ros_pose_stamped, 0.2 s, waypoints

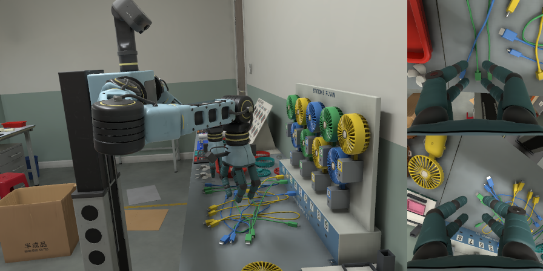R 373 -306 963, 0 0 -100, -48 88 0, 25, tips 19 -21 131, 19 21 131, -19 21 131, -19 -21 131. L 327 129 870, 0 0 -100, 7 -100 0, 22, tips 18 19 131, 19 -19 131, -19 -19 131, -19 19 131. Base. Camera 304 -1063 1288, -2 98 -22, 100 0 -7
right_pose: {position: {x: 0.3732, y: -0.3062, z: 0.9627}, orientation: {x: 0.246, y: -0.969, z: 0.001, w: 0.001}}
right_gripper: {position: 0.0255}
right_thumb: {thumb_x: 0.0187, thumb_y: -0.0209, thumb_z: 0.1308}
right_index: {index_x: 0.0186, index_y: 0.0208, index_z: 0.1308}
right_middle: {middle_x: -0.0186, middle_y: 0.0205, middle_z: 0.1307}
right_ring: {ring_x: -0.0186, ring_y: -0.0212, ring_z: 0.1307}
left_pose: {position: {x: 0.3268, y: 0.1291, z: 0.8700}, orientation: {x: -0.999, y: -0.034, z: 0.001, w: 0.002}}
left_gripper: {position: 0.0225}
left_thumb: {thumb_x: 0.0184, thumb_y: 0.0192, thumb_z: 0.1312}
left_index: {index_x: 0.0186, index_y: -0.0194, index_z: 0.1308}
left_middle: {middle_x: -0.0186, middle_y: -0.0190, middle_z: 0.1312}
left_ring: {ring_x: -0.0186, ring_y: 0.0189, ring_z: 0.1311}
base: {forward: 0.0000, left: 0.0000, turn_left: 0.000}

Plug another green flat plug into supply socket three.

right_pose: {position: {x: 0.3732, y: -0.3053, z: 0.9630}, orientation: {x: 0.246, y: -0.969, z: 0.000, w: 0.000}}
right_gripper: {position: 0.0262}
right_thumb: {thumb_x: 0.0187, thumb_y: -0.0210, thumb_z: 0.1306}
right_index: {index_x: 0.0186, index_y: 0.0209, index_z: 0.1308}
right_middle: {middle_x: -0.0186, middle_y: 0.0204, middle_z: 0.1307}
right_ring: {ring_x: -0.0186, ring_y: -0.0211, ring_z: 0.1307}
left_pose: {position: {x: 0.3128, y: 0.1230, z: 0.8500}, orientation: {x: -0.998, y: -0.062, z: 0.001, w: -0.001}}
left_gripper: {position: 0.0218}
left_index: {index_x: 0.0186, index_y: -0.0195, index_z: 0.1308}
left_middle: {middle_x: -0.0186, middle_y: -0.0187, middle_z: 0.1311}
left_ring: {ring_x: -0.0186, ring_y: 0.0186, ring_z: 0.1310}
base: {forward: 0.0000, left: 0.0006, turn_left: 0.000}
